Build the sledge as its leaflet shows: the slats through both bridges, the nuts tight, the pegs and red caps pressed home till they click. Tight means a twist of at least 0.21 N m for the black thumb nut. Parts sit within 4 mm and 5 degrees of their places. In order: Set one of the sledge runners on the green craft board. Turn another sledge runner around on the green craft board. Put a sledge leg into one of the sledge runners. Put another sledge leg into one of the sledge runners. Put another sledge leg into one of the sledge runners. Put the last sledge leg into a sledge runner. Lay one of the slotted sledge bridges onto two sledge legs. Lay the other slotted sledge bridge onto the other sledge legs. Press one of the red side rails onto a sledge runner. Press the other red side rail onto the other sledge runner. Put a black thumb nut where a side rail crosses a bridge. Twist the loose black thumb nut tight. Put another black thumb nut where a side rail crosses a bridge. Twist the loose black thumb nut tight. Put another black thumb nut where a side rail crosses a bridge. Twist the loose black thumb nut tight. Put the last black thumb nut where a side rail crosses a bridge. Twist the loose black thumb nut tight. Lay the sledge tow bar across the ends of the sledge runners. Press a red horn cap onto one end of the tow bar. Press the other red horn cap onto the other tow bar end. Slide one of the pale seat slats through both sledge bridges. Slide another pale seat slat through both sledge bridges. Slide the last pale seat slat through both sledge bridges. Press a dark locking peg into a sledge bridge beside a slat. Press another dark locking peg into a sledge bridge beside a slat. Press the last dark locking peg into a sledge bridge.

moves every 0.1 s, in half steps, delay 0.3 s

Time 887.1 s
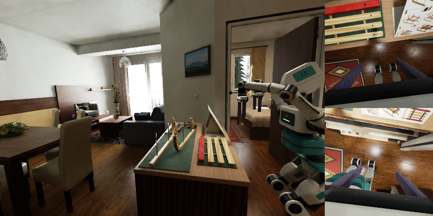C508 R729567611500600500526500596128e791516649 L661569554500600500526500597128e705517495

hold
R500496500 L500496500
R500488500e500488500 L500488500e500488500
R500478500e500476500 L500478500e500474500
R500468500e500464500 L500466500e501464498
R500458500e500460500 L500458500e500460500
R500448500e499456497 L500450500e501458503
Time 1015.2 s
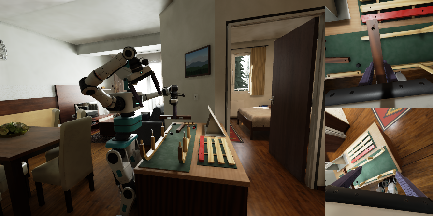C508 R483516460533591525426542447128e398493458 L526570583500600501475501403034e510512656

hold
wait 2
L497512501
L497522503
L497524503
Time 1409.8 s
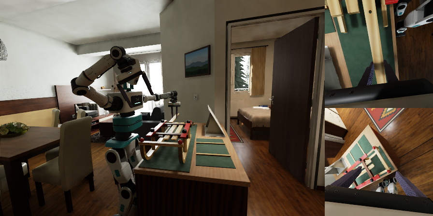C508 R471517454535591522422542454128e386492460 L530587652500600500403500526035e481530708

hold
hold
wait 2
L499500497500502500500
L496500492
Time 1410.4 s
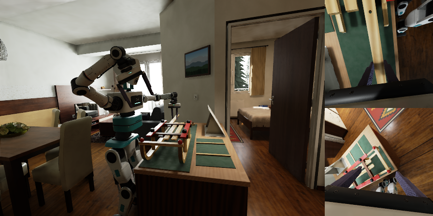C508 R471517454535591522422542454128e386492460 L530589652500600500403500526035e480530708

L495500490
L495498490
L497498491
L497500489500502500500
L497500489
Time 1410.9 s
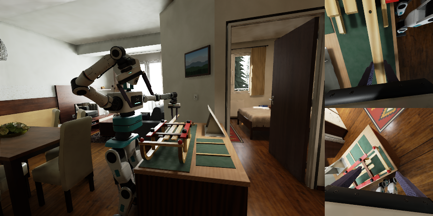C508 R471517454535591522422542454128e386492460 L530589651500600500404500527035e481531707

L497500491
L497498491
L497498489
L497498489
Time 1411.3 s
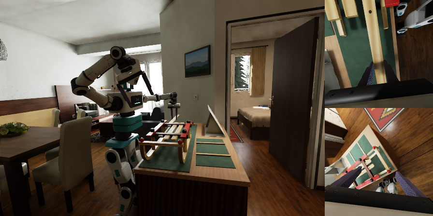C508 R471517454535591522422542454128e386492460 L529589648500600500404500528035e482531707

L497500489
L497500491
L495500490
L497500491
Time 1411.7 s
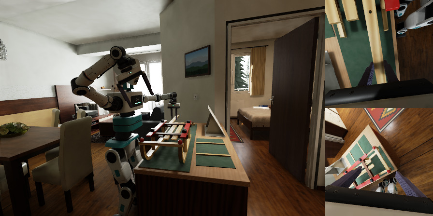C508 R471517454535591522422542454128e386492460 L528588646500600500404500528035e484531706

hold
hold
hold
L493498483
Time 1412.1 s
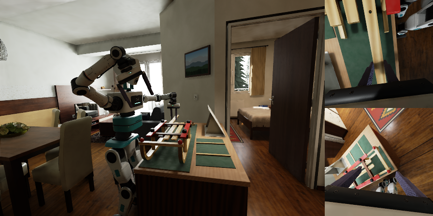C508 R471517454535591522422542454128e386492460 L528589644500600500404500527035e485532705

L489498463
L484498445
L480500431
L478500424499504502500e549506453
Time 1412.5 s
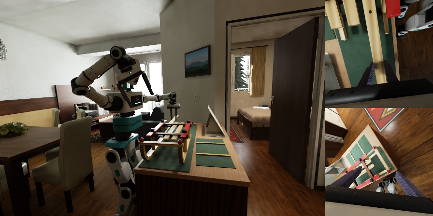C508 R471516454535591522422542454128e386492460 L527589641500600500404500527035e486532704

L477500421
L477498421
L476500423
L476500425
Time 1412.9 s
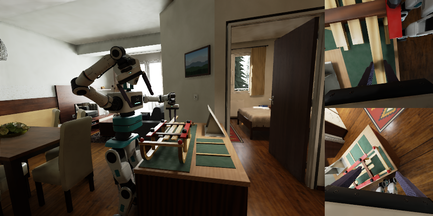C508 R471517454535591522422541454128e386492460 L523589626500600500404500527035e495534696

L477500428
L481500441
L486498460
L492498479
